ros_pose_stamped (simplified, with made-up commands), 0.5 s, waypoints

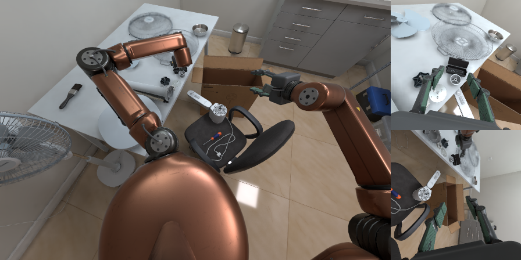R 575 343 1087, 11 82 -56, 8 55 83, 60. L 376 800 929, 14 75 -64, 98 -18 1, 70. Camera 146 56 1517, 18 39 -90, 90 -43 0
right_pose: {position: {x: 0.5747, y: 0.3427, z: 1.0866}, orientation: {x: 0.059, y: 0.881, z: 0.469, w: 0.029}}
right_gripper: {position: 0.0601}
left_pose: {position: {x: 0.3763, y: 0.8005, z: 0.9290}, orientation: {x: -0.694, y: -0.582, z: -0.327, w: 0.269}}
left_gripper: {position: 0.0700}

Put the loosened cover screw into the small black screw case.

finished: true
